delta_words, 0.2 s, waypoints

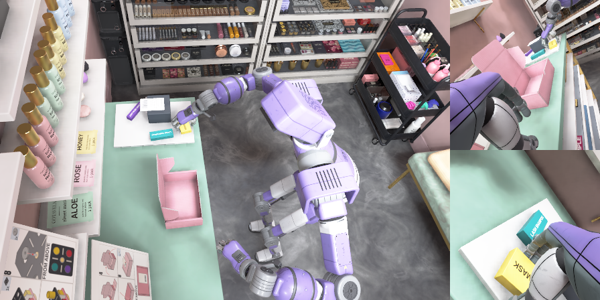R -86 1330 976, -8 97 21, -93 1 -38, 58, tips 15 10 124, 21 83 126, 4 82 125, -12 84 122. L 119 1200 329, -16 97 20, 60 26 -76, 30, tips 15 -25 124, 21 -69 125, 4 -70 125, -13 -70 122. Base. Camera 2180, 7 84 54, 100 -8 0

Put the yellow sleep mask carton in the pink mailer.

R close 8t500504500i500496500m500495500r500495500 L right 0 open 1t500501500i500500500m500500500r500500499 B500500500
